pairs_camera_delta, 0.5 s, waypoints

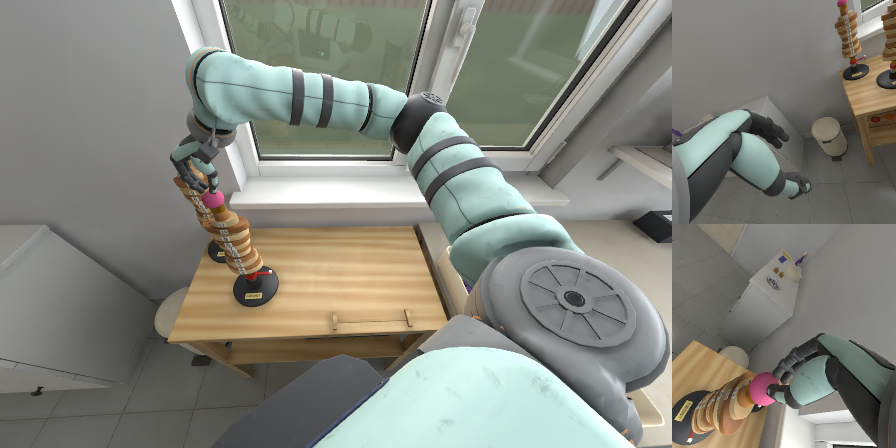R -245 -68 425, -3 67 74, -98 -18 12, 10, tips 13 28 104, 18 50 105, 3 52 105. L -536 308 71, 14 57 81, 54 64 -55, 51, tips 12 -7 104, 18 -71 105, 3 -71 105. Base. Head -33 45. Camera 682, 3 -67 -74

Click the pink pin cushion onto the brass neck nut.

R: position x=+1 y=+7 z=+7 grip=-8 thumb thumb_x=+0 thumb_y=+4 thumb_z=+0 index index_x=+0 index_y=-3 index_z=+0 middle middle_x=+0 middle_y=-3 middle_z=+0 | L: position x=+0 y=+0 z=+0 grip=+1 thumb thumb_x=+0 thumb_y=+1 thumb_z=+0 index index_x=+0 index_y=+0 index_z=+0 middle middle_x=+0 middle_y=+0 middle_z=+0 | base forward=+0 left=+0 turn_left=+0.0
